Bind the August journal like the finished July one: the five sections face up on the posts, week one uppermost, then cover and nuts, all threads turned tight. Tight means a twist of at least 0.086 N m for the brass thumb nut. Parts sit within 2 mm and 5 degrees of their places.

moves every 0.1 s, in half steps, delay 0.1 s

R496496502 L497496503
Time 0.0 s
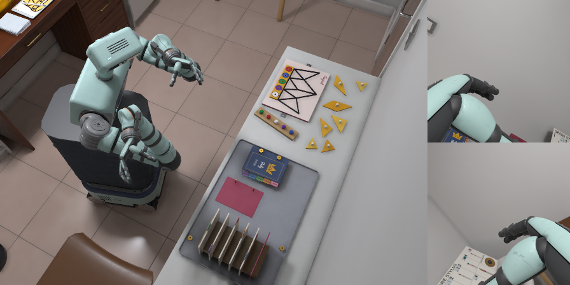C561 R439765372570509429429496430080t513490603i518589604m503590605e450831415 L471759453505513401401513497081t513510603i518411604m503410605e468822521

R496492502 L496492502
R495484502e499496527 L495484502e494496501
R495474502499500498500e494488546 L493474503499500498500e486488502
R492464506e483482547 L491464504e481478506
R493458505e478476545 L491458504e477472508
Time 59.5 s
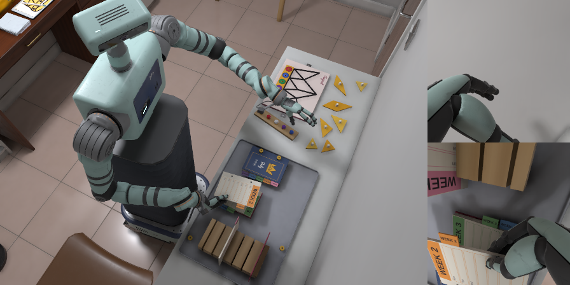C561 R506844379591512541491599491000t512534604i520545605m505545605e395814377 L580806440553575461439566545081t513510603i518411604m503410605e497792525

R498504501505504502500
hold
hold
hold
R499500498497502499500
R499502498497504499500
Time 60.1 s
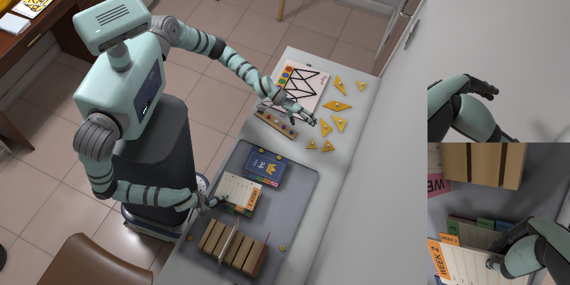C561 R506846380592512538489599496000t512534604i520545605m505545605e396814379 L580806440553575461439566545081t513510603i518411604m503410605e497792525

R498504501496506500500
R498506501496508500500
R497506499496508500500
R497508499497506499500
R497510499
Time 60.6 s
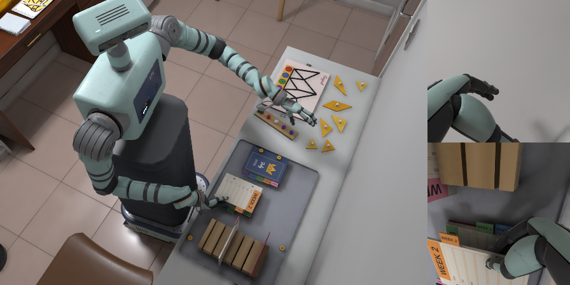C561 R506848379594513532489599492000t512534604i520545605m505545605e395814383 L580806440553575461439566545081t513510603i518411604m503410605e497792525

R498508501498500501500
R498506501493500503500
R498506501488500507500
R499502503484500509500
R501498502484500507500
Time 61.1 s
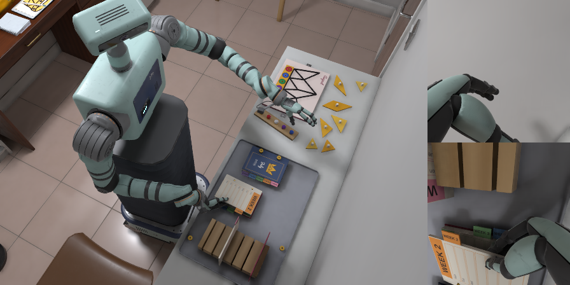C561 R506850379593519530485598486000t513534604i520544605m505544604e396814385 L580806440553575461439566545081t513510603i518411604m503410605e497792524

R501496502489502505500
hold
hold
hold
R497496499500500504500t502519492i498490496m500492496
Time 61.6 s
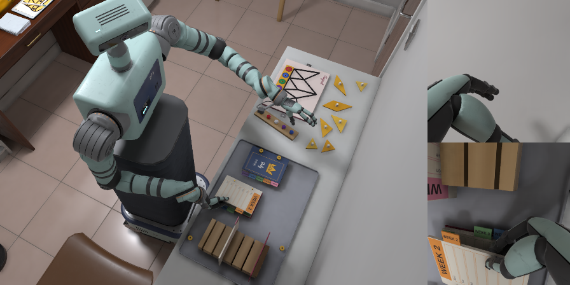C561 R506850380593523528482596479000t513534604i520544605m504544604e398814389 L580806440553575461439566545081t513510603i518411604m503410605e497792524

R497494499498500510500t500499500i500499500m500499500
R498492501496500515500i500501500m500501500e519502503
R500492500493500523500t500499500i500502500m500501500e526504495
R499494498491500528500t500499499i500502499m500502499
R496498495490500533500t500498499i500503499m500502499e548500525
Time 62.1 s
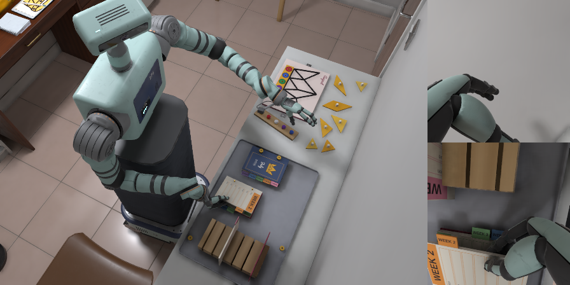C561 R506850380590535527471593476002t513531604i520546606m505546605e402815389 L580806440553575461439566545081t513510603i518411604m503410605e497792524

R489498490493500529500t500494500i499507500m500506500
R482494484494498520500m500507500e522498521
R481484476491494510500i500504500m500506500e506500499
R484472468488488503500t500499500e496502471
R489454461486480497500m501500500e492504451
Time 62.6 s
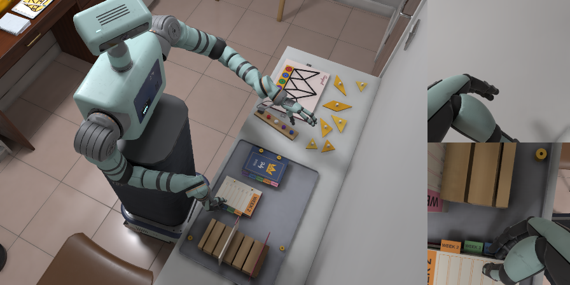C561 R502849375579556526453582466015t512525604i520553605m505554605e409815393 L580806440553575461439566545081t513510603i518411604m503410605e497792525

R497440458482474493500e495504448
R499436457478472490500m500498500e498502451
R500434456478470490500e498500451
R501436458480470489500e501496447
R499440459480470489500e497494444
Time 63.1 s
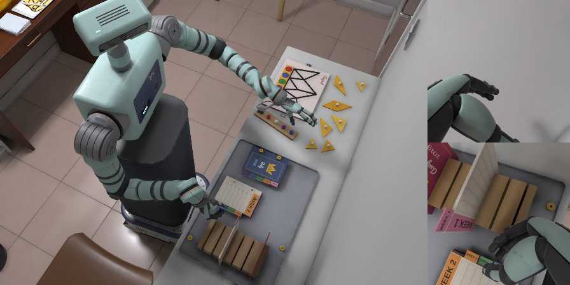C561 R502835365575556534468576444015t512526604i520553605m505553605e408816380 L580806440553575461439566545081t513510603i518411604m503410605e497792525

R498448460480470489500e494492441
R498456461480470489500e492490447
R499466463478470490500e490490458
R501478467478470490500
R499488468480470489500
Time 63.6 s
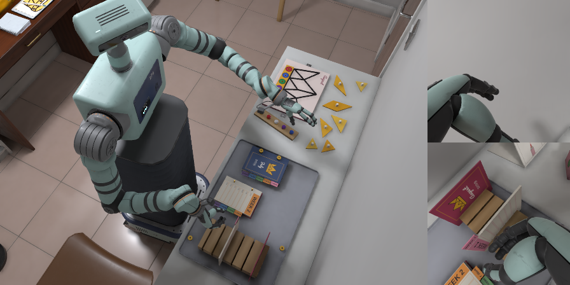C561 R502821353569557545497564423015t512526604i520553605m505553605e406813366 L580806440553575461439566545081t513510603i518411604m503410605e497792525

R499494468480470489500
R500496470480472489500
R498496470480472489500
R498498470478470490500
R500496470478470490500
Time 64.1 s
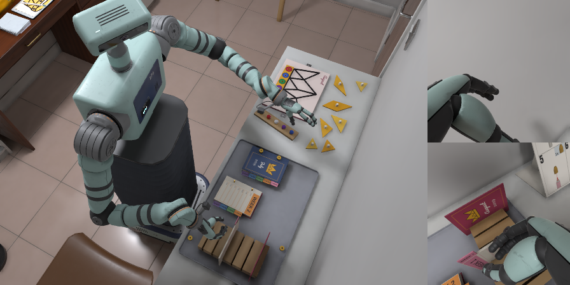C561 R502821345561560552526546415015t512526604i520553605m505553605e400809353 L580806440553575461439566545081t513510603i518411604m503410605e497792525

R500496470480470489500
R501496471480470489500
R501498471478470490500
R500498470478470490500
R499496472480470489500
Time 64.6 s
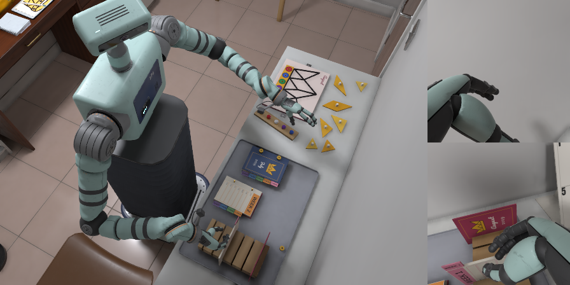C561 R503821337551566555554526420015t512526604i520553605m505553605e395802343 L580806440553575461439566545081t513510603i518411604m503410605e497792525

R499496472480472489500
R499496472478472490500
R499498472478470490500
R496502471479470492500
R491508469481470491500e499480478
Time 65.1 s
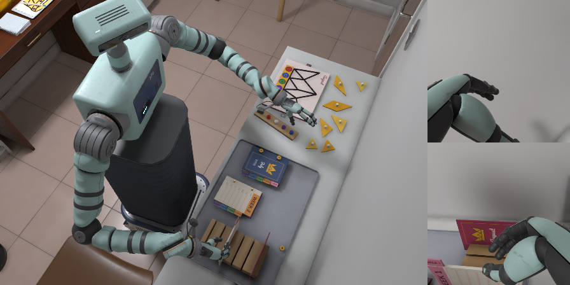C561 R502821329542572555576505435015t512526604i520553605m505553605e393795333 L580806440553575461439566545081t513510603i518411604m503410605e497792525

R489510474483474490500
R489510481486482493500
R493506490492490497500
R497500497
hold
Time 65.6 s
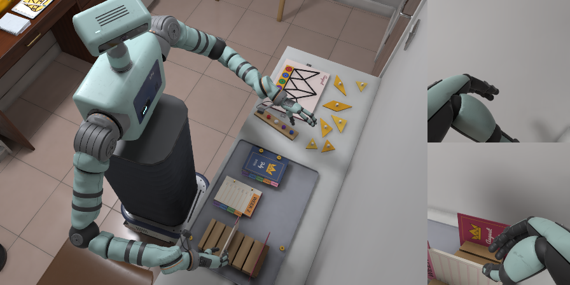C561 R500824323537576553586493449015t512526604i520553605m505553605e393791330 L580806439553575461439566545081t513510603i518411604m503410605e497792525

hold
hold
hold
R499498503
R500498504
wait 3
R501502506
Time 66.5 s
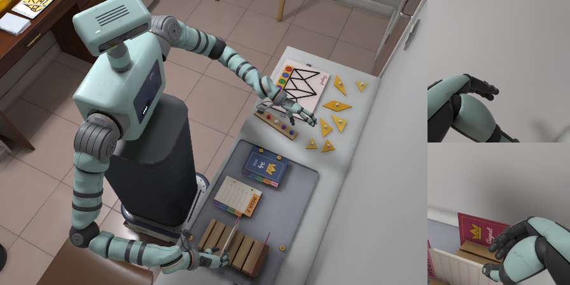C561 R500824323537576553586493449015t512526604i520553605m505553605e393791330 L580806439553575461439566545081t513510603i518411604m503410605e497792525

R503510512
R507516516
R509520520
R509522520
R508522518
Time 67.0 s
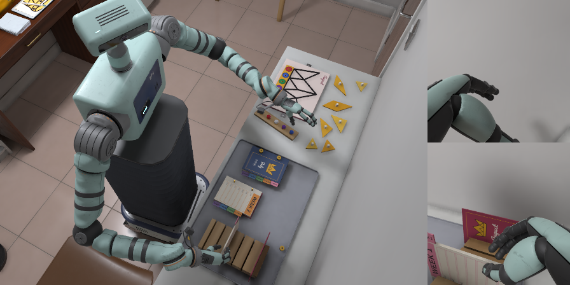C561 R502829327537576553586493449015t512526604i520553605m505553605e394794332 L580806439553575461439566545081t513510603i518411604m503410605e497792525

R505516515
R503510512
hold
hold
hold
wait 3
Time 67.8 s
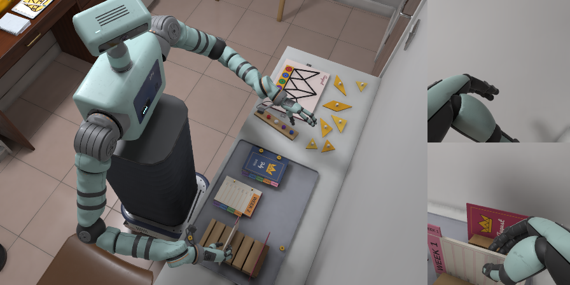C561 R504833329537576553586493449015t512526604i520553605m505553605e396796335 L580806440553575461439566545081t513510603i518411604m503410605e497792525

hold
Rt500504500i500496500m500496500
hold
Rm500496500
Rt500503500i500496500m500496500
Rt500503500i500496500m500496500
Rt500503500i500496500m500496500
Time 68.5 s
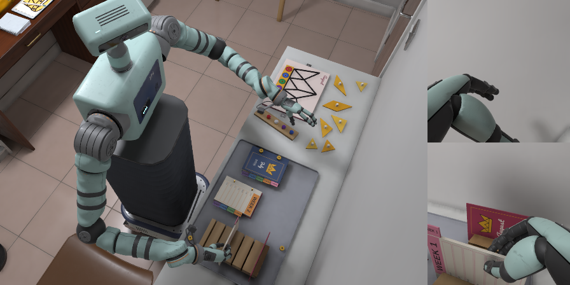C561 R504833329537576553586493449005t513530604i520548605m505548605e396796335 L580806439553575461439566545081t513510603i518411604m503410605e497792525

Rt500504500i500496500m500495500
Rt500499500i500496500m500501500
Rt501507498i499497499m500497498
Rt503521491i497491496m499490494
Rt505533482i496486492m499484491
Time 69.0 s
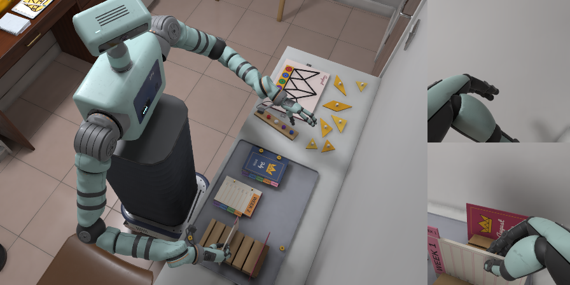C561 R504833329537576553586493449001t513531604i520545605m505545605e396796335 L580806439553575461439566545081t513510603i518411604m503410605e497792525

R498496501t505534479i496484491m499484490
R498488501i497483491m499483490
R498474501t505532480m499483489
R500458504
R502442510502502499500i497482491
